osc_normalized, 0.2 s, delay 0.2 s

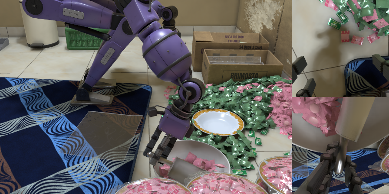R 305 -692 131, -43 -11 -90, -13 -97 18, 19. L 400 100 165, 0 0 -100, 0 -100 0, 128. Camera 276 -1444 745, 0 88 -47, 100 0 0

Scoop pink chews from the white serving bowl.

[0.000, 0.000, 0.000, 0.000, 0.000, 0.000, 1.00, 0.000, 0.000, 0.000, 0.000, 0.000, 0.000, -1.00]
